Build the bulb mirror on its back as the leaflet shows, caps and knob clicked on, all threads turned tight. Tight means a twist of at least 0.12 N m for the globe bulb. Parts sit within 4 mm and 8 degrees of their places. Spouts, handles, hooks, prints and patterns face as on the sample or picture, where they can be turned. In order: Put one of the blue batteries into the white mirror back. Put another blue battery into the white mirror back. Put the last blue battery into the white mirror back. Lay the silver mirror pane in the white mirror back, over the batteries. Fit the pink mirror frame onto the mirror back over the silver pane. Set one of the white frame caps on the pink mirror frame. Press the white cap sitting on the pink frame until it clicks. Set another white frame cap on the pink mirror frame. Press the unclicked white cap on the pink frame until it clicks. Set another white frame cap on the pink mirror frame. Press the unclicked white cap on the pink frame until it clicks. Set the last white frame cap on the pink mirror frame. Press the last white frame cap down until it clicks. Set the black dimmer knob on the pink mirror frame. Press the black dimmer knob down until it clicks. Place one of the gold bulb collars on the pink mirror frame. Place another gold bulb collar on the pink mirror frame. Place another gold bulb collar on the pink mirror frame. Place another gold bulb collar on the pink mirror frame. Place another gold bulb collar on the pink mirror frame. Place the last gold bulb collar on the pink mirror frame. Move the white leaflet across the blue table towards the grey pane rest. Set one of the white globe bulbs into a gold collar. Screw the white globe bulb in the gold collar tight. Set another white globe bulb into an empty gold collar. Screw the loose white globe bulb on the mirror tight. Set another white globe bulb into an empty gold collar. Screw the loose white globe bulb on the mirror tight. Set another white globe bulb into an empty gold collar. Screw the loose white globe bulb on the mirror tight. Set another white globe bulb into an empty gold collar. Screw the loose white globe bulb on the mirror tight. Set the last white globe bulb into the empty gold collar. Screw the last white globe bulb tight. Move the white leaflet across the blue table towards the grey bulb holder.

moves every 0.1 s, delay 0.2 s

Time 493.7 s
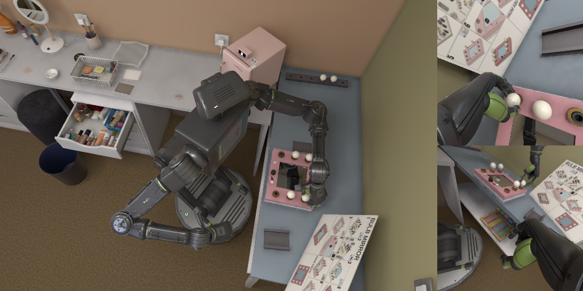C560 R507844340497597526597496523027t515518624i515575626m506543574r490540566l479539559e411799334 L604839374482593531453464581028t519475624i524432625m506432625r490457556l478458551e610785455

hold
hold
L500499500499500500500t496473491m500510496
hold
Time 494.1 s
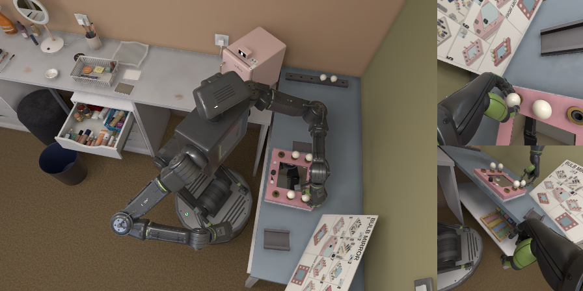C560 R507844340497597526597496523027t515518624i515575626m506543574r490540566l479539559e411799334 L604839374482593532453464580028t518475624i524432625m506432625r490457556l478458551e610785455

Lt497470489i498514496m500512495
hold
L500499501500502500500t497470489
L500499501500503500500
L500499501499504500500
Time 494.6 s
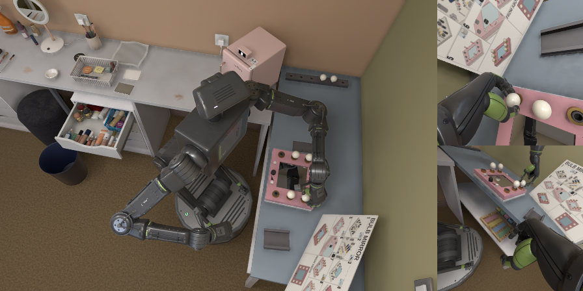C560 R507844340497597526597496523027t515518624i515575626m506543574r490540566l479539559e411799334 L604839374482593531453464581028t517474624i523432625m506432625r490457556l478458551e610785455

L500499501499505501500
L500499501500505501500
L500500501500503500500t495470489
hold
